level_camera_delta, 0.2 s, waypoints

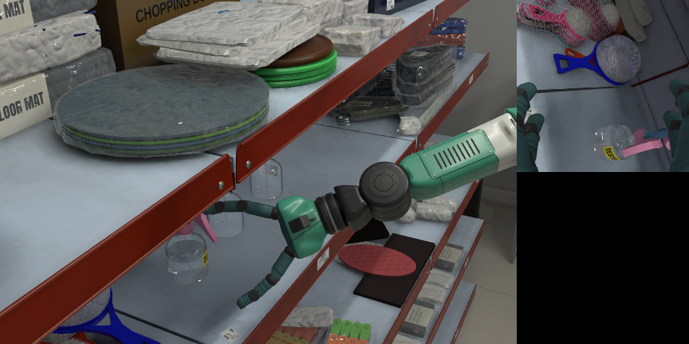R -61 529 793, -93 36 -6, -34 -79 51, 126, tips 18 -74 147, 18 74 147, -18 74 147, -18 -74 147. Camera 666, -2 44 90, 100 3 0

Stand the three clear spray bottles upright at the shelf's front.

R500500514468528508500t500500500i500500500m500500500r500500500
